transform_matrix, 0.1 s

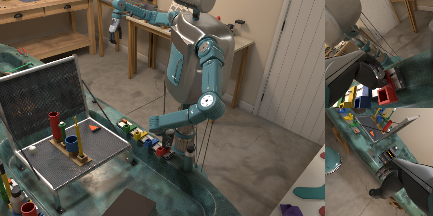R 363 -459 308, -23 -20 -95, 73 61 -31, 44, tips 15 17 125, 23 76 125, 7 76 126. L 239 321 31, -1 0 -100, 71 71 0, 28, tips 14 -24 125, 24 -66 125, 6 -68 126. Base. Camera 662 1452 1066, -27 -79 -55, -96 28 6
right matrix: -0.644 0.728 -0.234 0.363 0.765 0.613 -0.198 -0.459 -0.001 -0.307 -0.952 0.308; gripper: 0.044; thumb: 0.015 0.017 0.125; index: 0.023 0.076 0.125; middle: 0.007 0.076 0.126
left matrix: -0.706 0.708 -0.006 0.239 0.708 0.706 0.001 0.321 0.005 -0.003 -1.000 0.031; gripper: 0.028; thumb: 0.014 -0.024 0.125; index: 0.024 -0.066 0.125; middle: 0.006 -0.068 0.126
base: 0.000 0.000 0.000

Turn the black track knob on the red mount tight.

right matrix: -0.644 0.728 -0.234 0.363 0.765 0.613 -0.199 -0.459 -0.001 -0.307 -0.952 0.308
left matrix: -0.951 0.310 -0.006 0.238 0.310 0.951 -0.002 0.322 0.005 -0.003 -1.000 0.030; gripper: 0.030; thumb: 0.015 -0.023 0.124; index: 0.024 -0.067 0.125; middle: 0.006 -0.069 0.126
